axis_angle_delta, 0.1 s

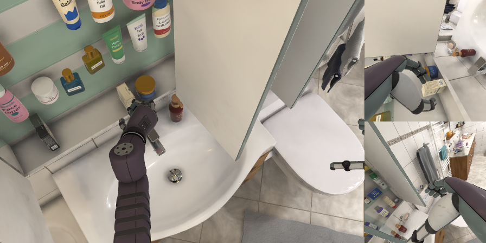R 441 -20 314, 36 74 -57, 87 -48 -7, 114, tips 15 -24 137, 21 109 141, 4 109 141, -13 110 136, -28 111 118. L 515 525 84, 47 60 -65, -79 62 0, 43, tips 15 -13 139, 24 -71 140, 6 -71 141, -9 -32 70, -22 -32 62. Camera 80 287 1097, 40 8 -91, 20 -98 0

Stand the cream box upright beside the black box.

right position: 0.0 0.0 0.0
left position: 2.0 -1.8 -0.3; rotation: 0.43 -0.48 -0.76 0.2; gripper: 4.4; thumb: 0.0 0.1 0.0; index: 0.0 -0.1 0.0; middle: 0.0 -0.1 0.0; ring: 0.0 0.0 0.0; little: 0.0 0.0 0.0
